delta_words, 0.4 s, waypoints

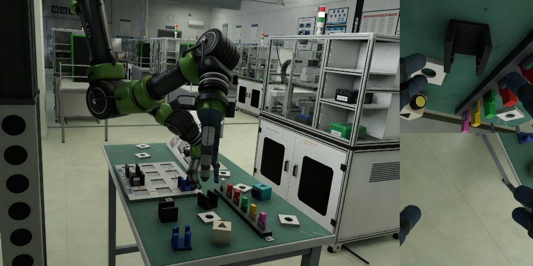R 31 226 653, 0 100 0, 9 0 100, 90, tips 0 -54 146, 12 53 147, -12 53 147. L 55 452 1105, 24 93 -28, 75 0 67, 76, tips 0 47 145, 12 -46 147, -12 -46 147. Base. Camera 530, 2 24 97, 100 -7 0

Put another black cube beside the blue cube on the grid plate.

R right 0 open 1t500500500i500500500m500500500 L right 7 down 15 near 9 tipnear 2 cw 2 tipright 2 open 1t500500500i500500501m500500500 B500500500
